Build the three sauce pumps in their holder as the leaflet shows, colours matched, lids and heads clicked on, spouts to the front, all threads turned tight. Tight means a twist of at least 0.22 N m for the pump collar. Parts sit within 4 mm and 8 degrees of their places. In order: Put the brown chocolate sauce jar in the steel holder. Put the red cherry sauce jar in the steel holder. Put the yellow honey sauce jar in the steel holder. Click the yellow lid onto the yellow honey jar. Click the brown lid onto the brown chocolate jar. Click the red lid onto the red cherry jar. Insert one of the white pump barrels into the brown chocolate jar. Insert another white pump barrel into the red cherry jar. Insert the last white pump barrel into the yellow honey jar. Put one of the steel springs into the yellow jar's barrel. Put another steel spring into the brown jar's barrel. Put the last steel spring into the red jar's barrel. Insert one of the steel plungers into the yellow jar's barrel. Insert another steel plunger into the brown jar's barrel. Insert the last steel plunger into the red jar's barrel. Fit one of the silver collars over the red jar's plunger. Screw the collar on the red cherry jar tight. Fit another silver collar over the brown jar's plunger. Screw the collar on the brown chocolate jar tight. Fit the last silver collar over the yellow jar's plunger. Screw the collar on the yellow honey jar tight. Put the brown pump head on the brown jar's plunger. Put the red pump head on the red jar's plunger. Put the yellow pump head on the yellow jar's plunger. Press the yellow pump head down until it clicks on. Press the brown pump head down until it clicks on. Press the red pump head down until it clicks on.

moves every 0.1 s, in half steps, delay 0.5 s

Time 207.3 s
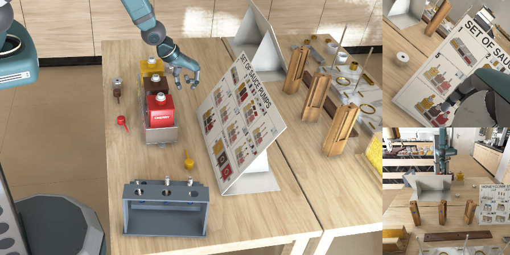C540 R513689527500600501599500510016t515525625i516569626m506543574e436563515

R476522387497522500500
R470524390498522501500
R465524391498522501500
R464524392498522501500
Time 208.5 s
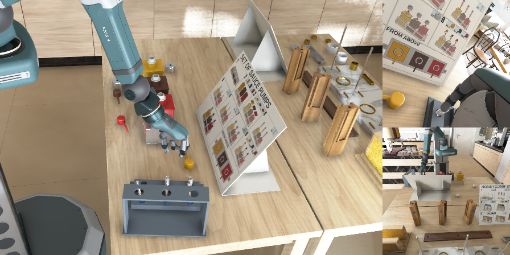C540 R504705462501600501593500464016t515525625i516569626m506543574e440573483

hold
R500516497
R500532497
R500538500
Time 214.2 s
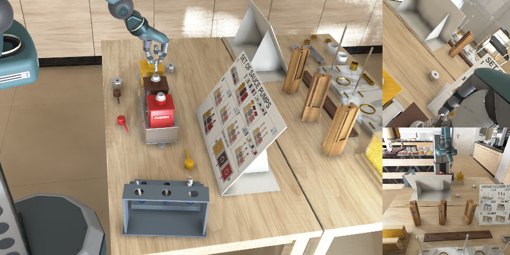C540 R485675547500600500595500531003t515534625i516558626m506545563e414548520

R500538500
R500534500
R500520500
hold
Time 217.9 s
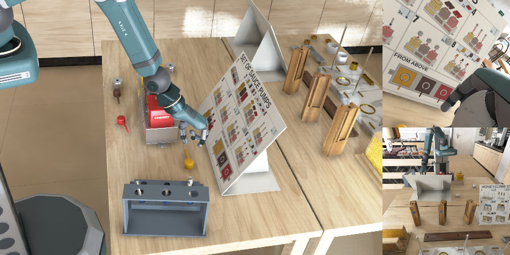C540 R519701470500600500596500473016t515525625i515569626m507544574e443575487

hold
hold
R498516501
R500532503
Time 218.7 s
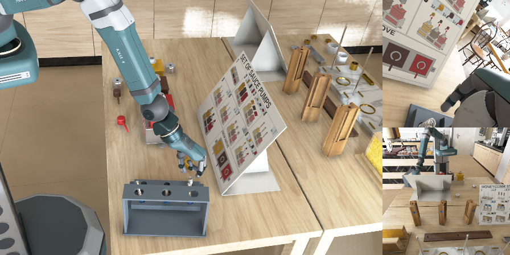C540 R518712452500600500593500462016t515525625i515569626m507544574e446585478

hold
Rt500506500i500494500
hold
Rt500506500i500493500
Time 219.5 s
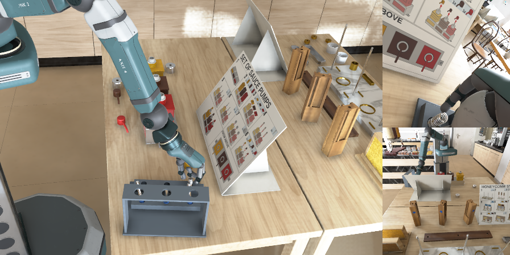C540 R518719453500600500593500462012t515528625i515566626m507544574e448591477

Rt501506498i501492497m500500498
Rt501509497i501491496m500500497
Ri501492497m500500497
Rt501510497i501491497m500500497
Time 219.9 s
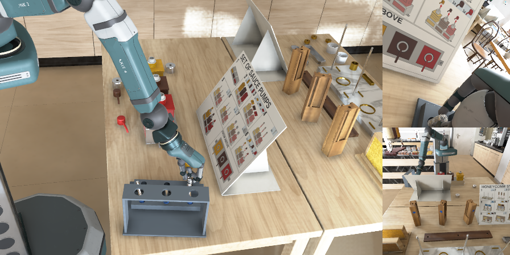C540 R518719453500600500593500462004t515533625i516559626m507544574e448591477

Rm500500497
Rm500500497
Rt501507498i501493498
Rt500502499i500497499m500500501
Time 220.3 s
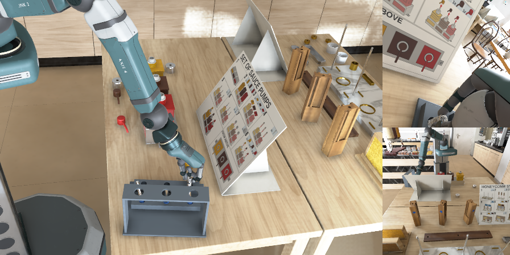C540 R518719453500600500593500462003t515533625i516558626m507544572e448591477

Rt500499500i500501500m500500502
Rt500497500i500503500
Rt500495500i499505500
Rt500493500i499508499m500500502
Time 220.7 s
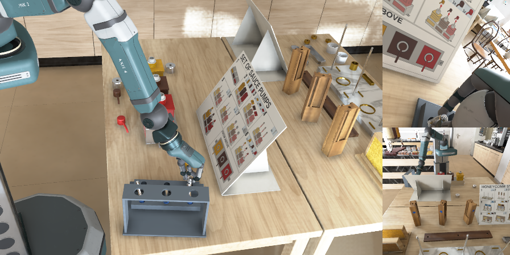C540 R518719453500600500593500462002t515534624i516558626m507544568e448591477

Rt500497500i499506500
Ri500503500m499500502
R499500498m499500502
R499500496
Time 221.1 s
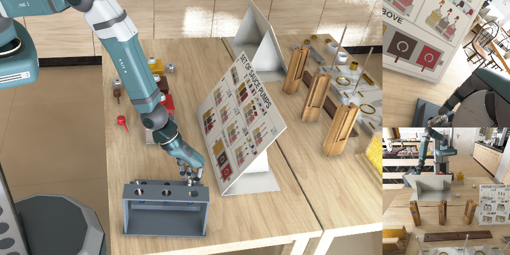C540 R518719453500600500593500462006t515531624i516560626m507544570e448591477

R498500494500502500500t500506500i500494500m500500502
Rt500505500
Rt500505500i500494500
Rt500504500i501494500
Rt500504500i501494500
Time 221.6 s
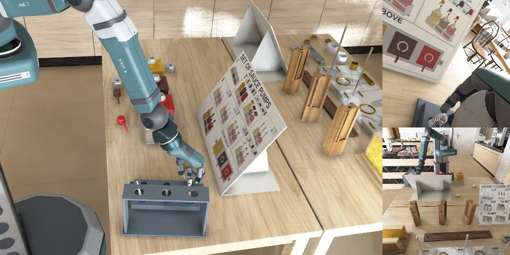C540 R518719453500600500593500462013t515527624i515566626m506544572e448591477

Rt500500499i500497499
Rt501504499i501495498m500500499
Rt501507498i501493497m500500497
Rt501508498
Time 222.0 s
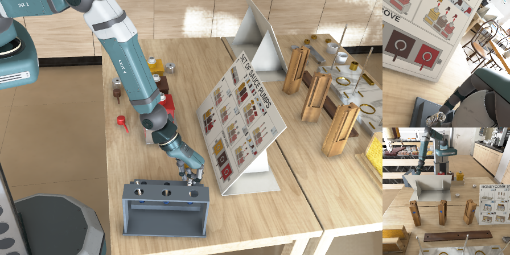C540 R517719452500600500592500462005t515532624i515561626m506544574e448591476

Rt501508498i501493498m500500497
Rm500500497
Rm500500497
Rm500500497
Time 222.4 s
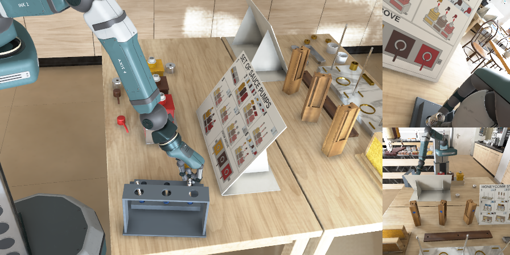C540 R517719452500600500592500462004t515532624i516558626m506544574e448591476

R500498500t500508498m500500497
R500486500m500500497
R498470501
R498454507t501508498m500500497
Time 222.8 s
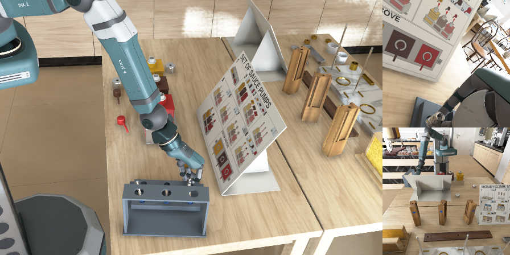C540 R517719452500600500592500462002t515533624i516557626m506544570e448591476

R494446518500498500500
R485440541500494500500
R476438562500490500500
R469438575501488502500
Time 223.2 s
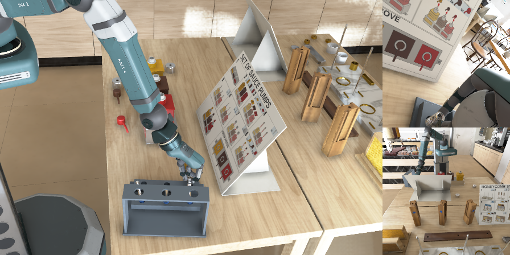C540 R517718452500600500592500462002t515534624i516558626m506545567e448590476

R469442581501486502500
R469446584501486502500
R468448587501484502500
R468448590501484502500
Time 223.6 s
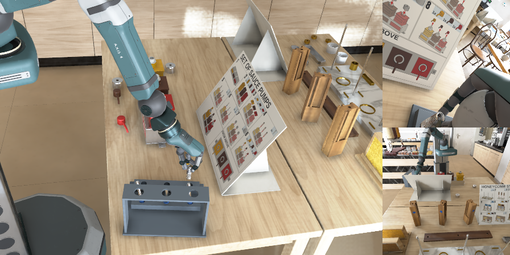C540 R516708456501600500593499463002t515534624i516558626m506545564e444580480

R467450591501482502500
R467450591500482500500
R467452591501482502500
R465454592501482502500
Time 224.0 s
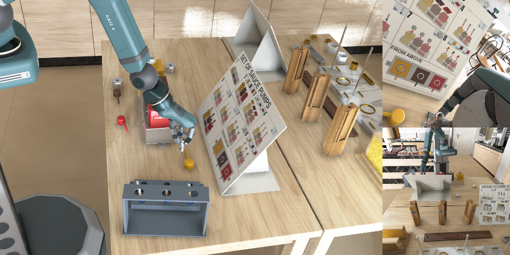C540 R509694474500600500596500473002t515534624i516558626m506545564e435565491

R466456594501480502500
R466462594501480502500
R468468590501480502500
R474486574501484502500
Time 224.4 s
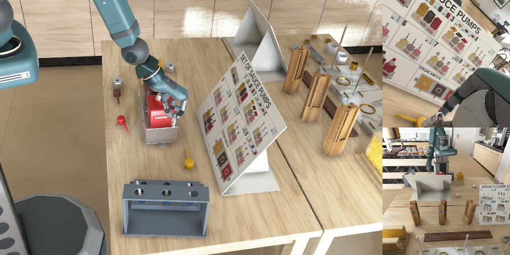C540 R503685489500600500599500484002t515534624i516558626m506545564e429557498

R483502554500488500500
R492508531
hold
R500500506501500502500
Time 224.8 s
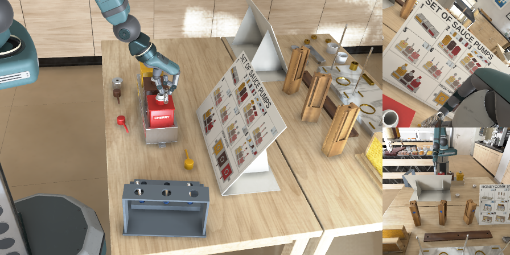C540 R495676507500600500600500497002t515534624i516558626m506545564e419550505

hold
hold
R500500500
hold
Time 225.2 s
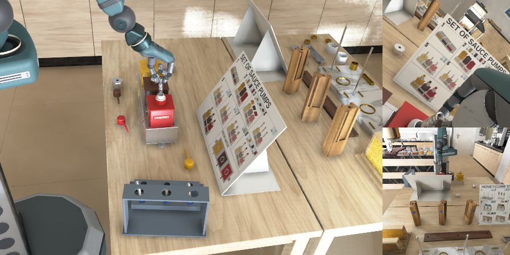C540 R491675518500600500600500506002t515534624i516558626m506545564e416548509

R500502500499498498500
R503504500496494501500
R503508500494490502500
R503510500493490504500
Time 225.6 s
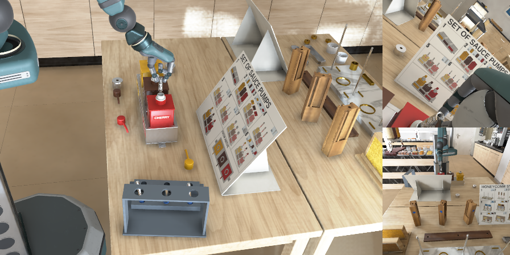C540 R491675518499600500600501506002t515534624i516558626m506545564e416548509

R503512500494492502500t502508498m500501499
R500516500
R500524500498498501500
R500532500
R500536500
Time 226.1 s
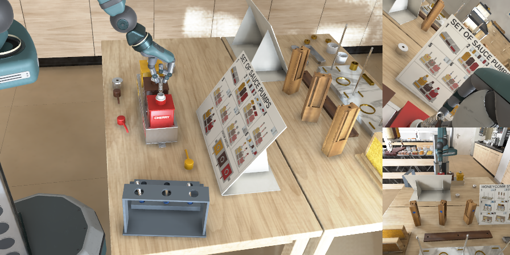C540 R492676518499600497599502511002t515534624i516558626m506545564e417549510

R500540500
R500532500
R500516500
hold
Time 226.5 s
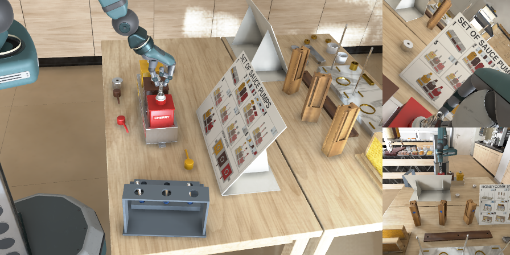C540 R492679518497600495599503514003t516534624i516558626m506546563e420550510

hold
R500500500t501504499i501496499
Rt500499500i500499500
R500498500t500498500i500502500
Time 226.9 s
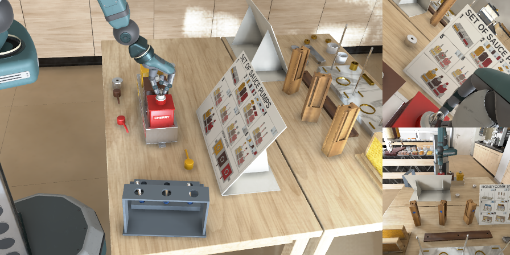C540 R492687518497600495599504514003t516534624i516558626m506546563e426554510

Rt500496500i499504500
R500500500t500492500i499510500m500500502
Rt500494500m500498506
Rt500497500i500505500m500499504
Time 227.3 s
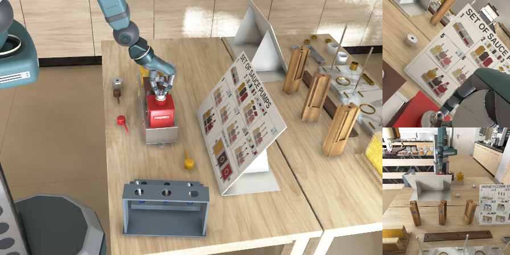C540 R492687518497600495599503514003t516534624i516558626m506546563e426555510

Rm500499507
R500490497
R500472494500502500500m500500505
R502466472502508499500t500502500i500498500
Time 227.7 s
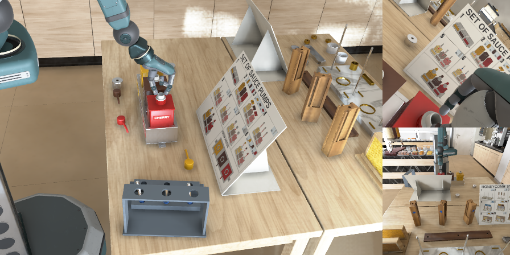C540 R492687518497600495599503514013t516527625i515565626m506545564e426555510

R507478440502516499500m500500502
R511496410502524499500
R512508393502528499500
R511516386502530499500
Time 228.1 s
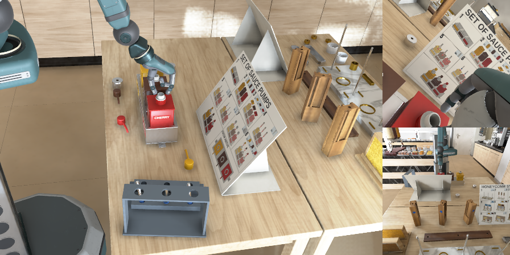C540 R492686518497600495599503514015t515526625i515568626m506544572e426554510

R511522383502530499500
R512524380502528499500
R512526380499528498500
R510528382500526497500
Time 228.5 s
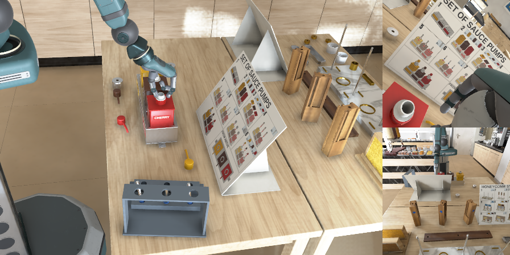C540 R493682505498600496600502501012t516528625i515566626m507544574e423552506

R509530383500526497500
R509530383500524497500
R509532383502524499500
R510536384502522499500
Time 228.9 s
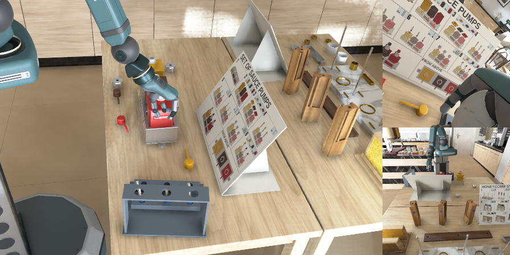C540 R496687482498600498598502480012t516528625i515566626m507544574e426556496

R509540390500522497500
R508542407500518497500
R503542432499512498500
R501532460499506498500
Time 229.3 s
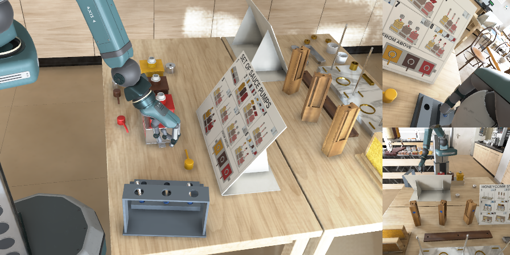C540 R498693459499600499593501463012t516528625i515566626m507544574e431562485

R500516482
hold
R499500498
hold
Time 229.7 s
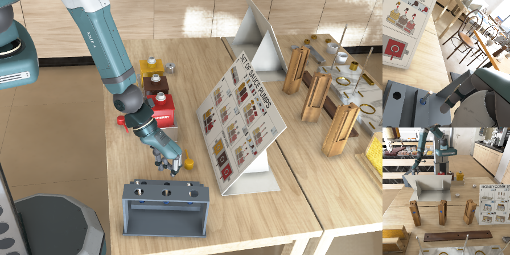C540 R501701439499600501587501450012t516528625i515566626m507544574e434571474

R500510500
R502526499
R502534499
R500534500
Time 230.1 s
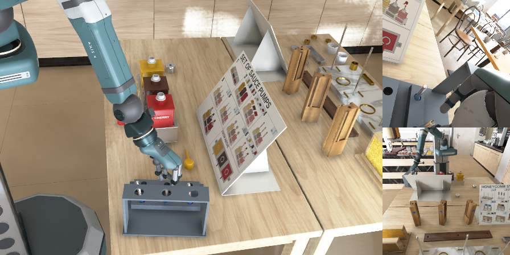C540 R501704436500600500586500449012t516528625i515566626m507544574e436575470

R500522500
R500512500
R500502500
hold
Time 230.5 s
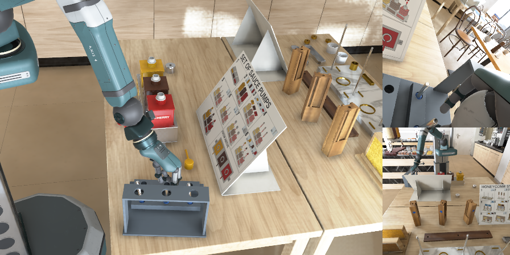C540 R501707436500600500586500449012t516528625i515566626m507544574e437577470

Rt499505500i500493500
hold
Rt500505500i501492500
Rt500505500i501492500
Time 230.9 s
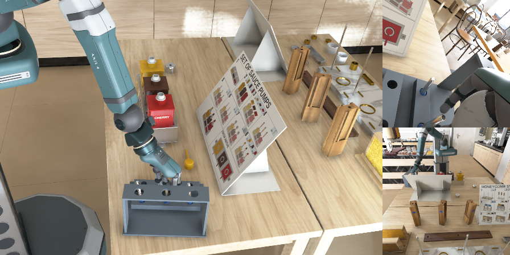C540 R501711436500600500586500449012t516528625i515566626m507544574e439581468

Rt500505500i501493500
Rt500505500i501493499
Rt501503499i501494498
Rt501507497i501490496m500500497
Rt501508497i501492497
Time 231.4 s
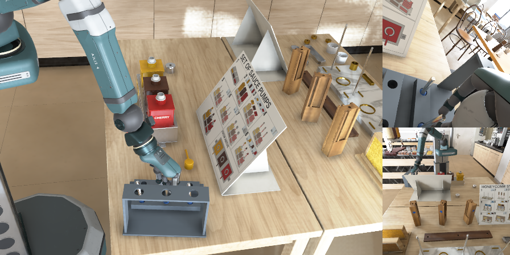C540 R501711436500600500586500449004t515532625i516559626m507544574e439581468

Rt501509497i501495498m500500497
Rm500500497
hold
Rm500500497
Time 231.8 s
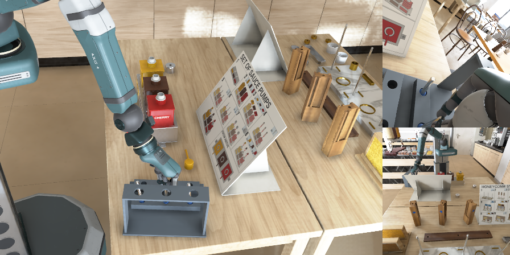C540 R501711436500600500586500449000t515534625i516554626m507544574e439581468

R500492500
R500476500m500500497
R498454501
R498432504
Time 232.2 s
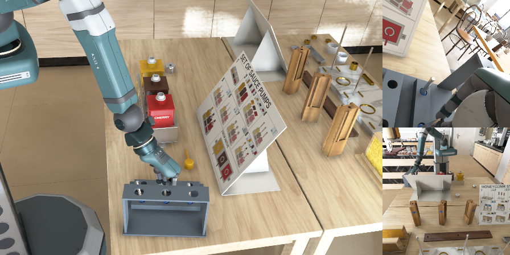C540 R501711436500600500586500449001t515532625i517551625m507544570e439581468

R499414517500498500500m500501498
R497404534500494500500
R493406553500492500500
R488414570501488502500
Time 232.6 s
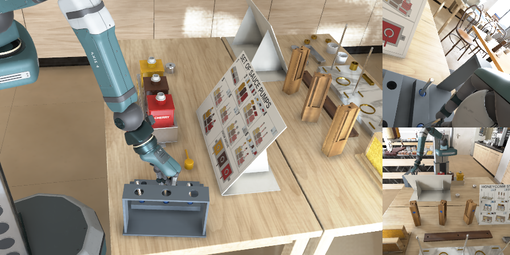C540 R501709436500600500586500449001t515532625i517551625m507544567e438579469

R487428584501486502500
R488438594501484502500
R487448603500482500500
R485456607500480500500
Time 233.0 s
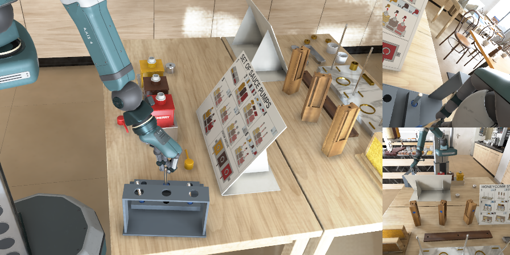C540 R500693439501600500587499450001t515532625i517551625m507545565e431567474

R485464609501478502500t502510497i500497499
R485470612501478502500
R484476615501476502500
R486478617501474502500
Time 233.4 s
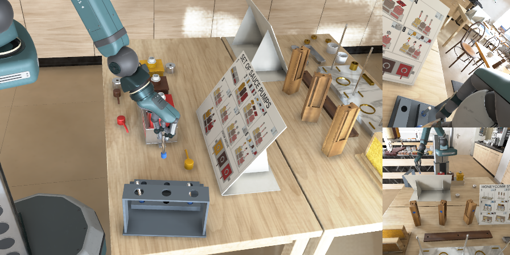C540 R498677455500600500591500459001t515532625i517551625m507545564e422554485

R486482619501474502500
R486484619502474499500
R486484619502472499500
R486484619501472502500
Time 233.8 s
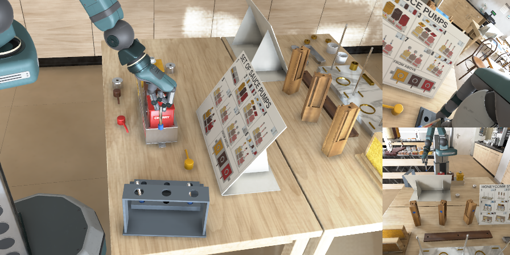C540 R494669476501600500596499473001t515532625i517552626m507545564e413547495

R484486621501472502500
R484486621503472500500
R482488622502472499500
R482490622501470502500
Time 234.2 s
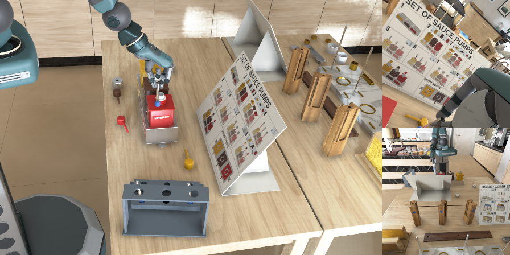C540 R491665499501600500600499490001t515533624i517552626m507545564e407544503

R482490622501470502500
R482492622503472500500
R482496622503472500500
R481500620502472499500
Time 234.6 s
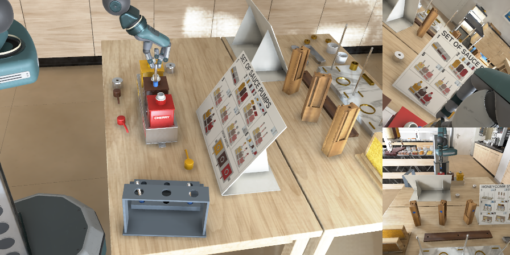C540 R488662521500600500599500510001t515533624i516552626m507545564e403542509

R481508620502474499500
R481518618501476502500
R484528599501480502500
R487538568502486499500
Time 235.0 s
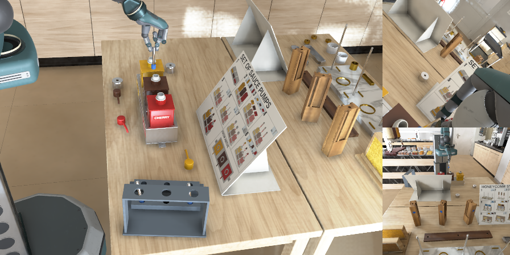C540 R484660544500600500595500530001t515533624i516552626m507545564e401542515

R493534538
R496518517
R498504507500500500500
hold
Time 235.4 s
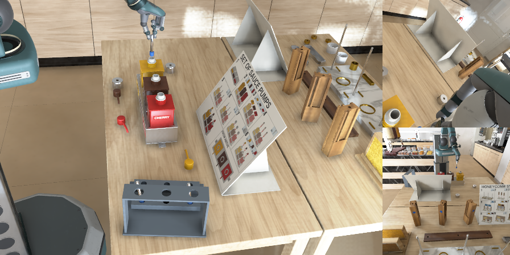C540 R481662570500600500587500549001t515533624i516552626m507545564e406545524

R498500501500500500500
hold
R501502502
R503510503503502500500
